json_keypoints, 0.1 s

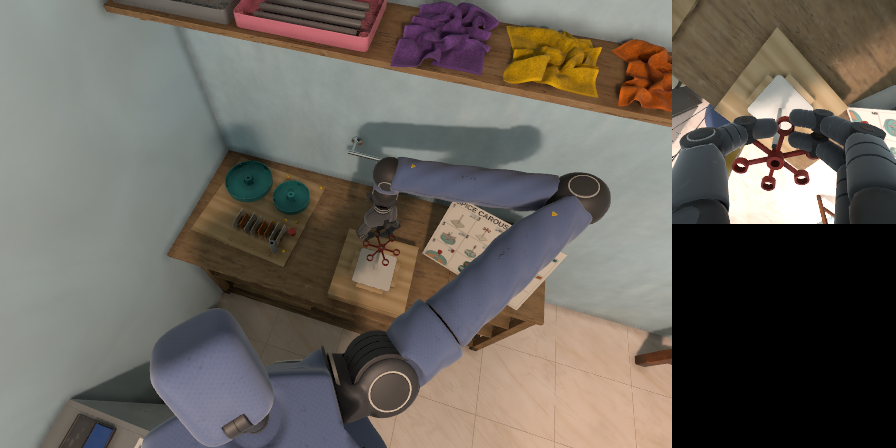R 530 -423 258, -3 1 -100, 12 -99 -2, 12, tips 0 -19 159, 15 15 160, -15 16 160. Base. Camera 25 -134 1371, 46 -13 -88, -27 -96 0
{"arm": {"points": [533.0, -424.4, 377.5, 527.7, -406.9, 257.8, 531.7, -438.9, 257.3], "thumb": [0.0, -19.0, 158.9], "index": [15.2, 15.2, 159.7], "middle": [-15.2, 16.3, 160.2]}, "base": [0.0, 0.0, 0.000]}

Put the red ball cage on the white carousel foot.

{"arm": {"points": [531.2, -420.7, 374.0, 526.8, -409.3, 254.2, 529.3, -429.1, 253.9], "thumb": [0.0, -15.0, 157.0], "index": [15.2, 11.5, 157.7], "middle": [-15.2, 10.3, 157.0]}}
